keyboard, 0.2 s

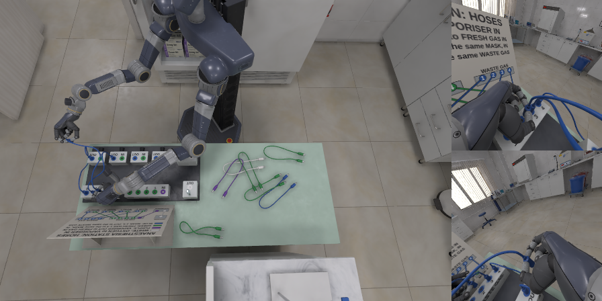R -671 1026 420, 24 54 -81, -96 0 -28, 2, tips 18 34 107, 20 57 108, 7 45 62, -10 44 56, -22 42 51. L -550 1116 219, -68 63 37, 48 1 87, 3, tips 19 -33 107, 20 -57 108, 7 -45 63, -10 -43 56, -22 -42 50. Base. Camera 1963, 4 93 36, 100 -4 0

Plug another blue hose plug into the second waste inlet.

R> f3 x2 L> f7 x3 thumb 0 -1 -1 index 0 0 -1
